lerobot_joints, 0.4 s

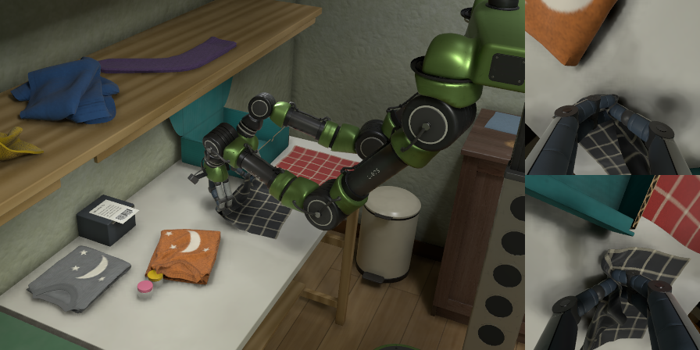R joints -11 34 72 13 -77 164, 678 -78 56, -17 0 -99, -86 -48 15, 0, tips 0 -3 141, 12 7 145, -12 8 145. L joints -8 31 77 16 -80 160, 665 108 55, -17 0 -99, 84 -52 -14, 0, tips 0 4 141, 12 -5 144, -12 -7 144. Torso joints 557. Base. Camera -133 1438 1040, 39 -78 -49, -89 -46 3
{"right_j1.pos": -10.9, "right_j2.pos": 34.2, "right_j3.pos": 71.9, "right_j4.pos": 13.1, "right_j5.pos": -76.9, "right_j6.pos": 164.0, "right_grip.pos": 0, "right_thumb_x.pos": 0.0, "right_thumb_y.pos": -3.3, "right_thumb_z.pos": 141.2, "right_index_x.pos": 11.5, "right_index_y.pos": 7.4, "right_index_z.pos": 144.6, "right_middle_x.pos": -11.5, "right_middle_y.pos": 7.6, "right_middle_z.pos": 144.6, "left_j1.pos": -7.7, "left_j2.pos": 31.4, "left_j3.pos": 76.5, "left_j4.pos": 16.2, "left_j5.pos": -79.9, "left_j6.pos": 159.6, "left_grip.pos": 0, "left_thumb_x.pos": 0.0, "left_thumb_y.pos": 4.4, "left_thumb_z.pos": 141.0, "left_index_x.pos": 11.5, "left_index_y.pos": -5.0, "left_index_z.pos": 143.7, "left_middle_x.pos": -11.5, "left_middle_y.pos": -7.2, "left_middle_z.pos": 143.9, "t1.pos": 556.8, "forward.pos": 0.0, "left.pos": 0.0, "turn_left.pos": 0.0}

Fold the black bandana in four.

{"right_j1.pos": -10.3, "right_j2.pos": 42.4, "right_j3.pos": 54.5, "right_j4.pos": 14.5, "right_j5.pos": -72.8, "right_j6.pos": 162.6, "right_grip.pos": 0, "right_thumb_x.pos": 0.0, "right_thumb_y.pos": 9.6, "right_thumb_z.pos": 134.1, "right_index_x.pos": 11.5, "right_index_y.pos": -5.7, "right_index_z.pos": 138.5, "right_middle_x.pos": -11.5, "right_middle_y.pos": -5.4, "right_middle_z.pos": 138.6, "left_j1.pos": -7.0, "left_j2.pos": 38.7, "left_j3.pos": 61.0, "left_j4.pos": 17.3, "left_j5.pos": -77.0, "left_j6.pos": 158.1, "left_grip.pos": 0, "left_thumb_x.pos": 0.0, "left_thumb_y.pos": -8.6, "left_thumb_z.pos": 133.9, "left_index_x.pos": 11.5, "left_index_y.pos": 5.6, "left_index_z.pos": 138.6, "left_middle_x.pos": -11.5, "left_middle_y.pos": 4.5, "left_middle_z.pos": 138.8, "t1.pos": 556.8, "forward.pos": 0.0, "left.pos": 0.1, "turn_left.pos": 0.0}
